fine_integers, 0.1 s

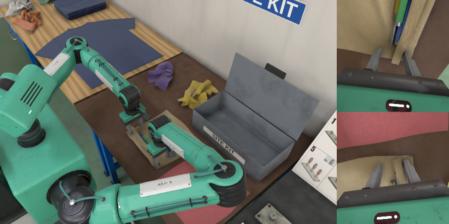R 446 -111 18, 0 0 -100, -100 2 0, 50. L 454 104 19, 1 1 -100, -100 1 -1, 50. Base. Camera 49 -682 1012, 43 56 -71, 78 -62 -2
44590,-11149,1760,21990,-22389,-49,5011,45444,10430,1890,-21964,22267,-93,5013,0,0,0

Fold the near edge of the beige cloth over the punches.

45266,-11168,1779,21980,-22402,-49,5011,46119,10413,1909,-21967,22259,-96,5013,1,4,1
